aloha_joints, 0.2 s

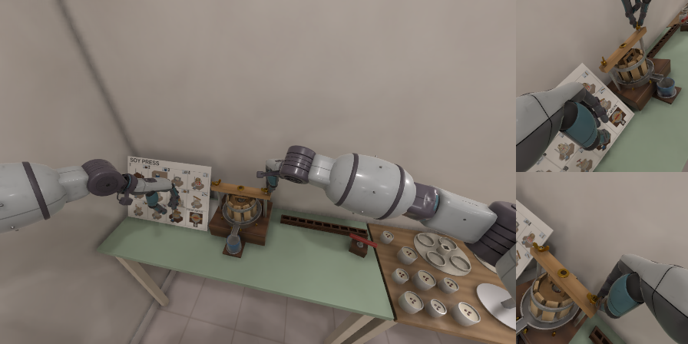R joints 82 37 -78 114 36 -71 68, 689 19 254, 9 13 -99, 97 22 12, 0, tips 21 49 153, 25 67 155, 9 56 78. L joints 95 82 -99 114 77 -37 7, 593 408 195, 0 0 -100, -88 48 0, 14, tips 22 -41 153, 34 -75 155, 9 -76 154. Torso joints 536. Base. Head 6 38. Camera 155 10 746, 78 8 -62, 11 -99 0
[1.655, 1.437, -1.735, 1.986, 1.341, -0.639, 0.114, 0.12, 0.022, -0.041, 0.153, 0.034, -0.075, 0.155, 0.009, -0.076, 0.154, 1.428, 0.640, -1.356, 1.984, 0.630, -1.237, 1.184, 0.00, 0.021, 0.049, 0.153, 0.025, 0.067, 0.155, 0.009, 0.056, 0.078, 0.536, 0.000, 0.000, 0.000, 0.106, 0.667]

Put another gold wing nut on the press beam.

[1.655, 1.438, -1.735, 1.986, 1.341, -0.638, 0.114, 0.12, 0.022, -0.041, 0.153, 0.034, -0.075, 0.155, 0.009, -0.076, 0.154, 1.432, 0.638, -1.356, 1.984, 0.632, -1.246, 1.181, 0.00, 0.024, 0.060, 0.149, 0.027, 0.054, 0.151, 0.009, 0.056, 0.079, 0.536, 0.000, 0.000, 0.000, 0.106, 0.668]
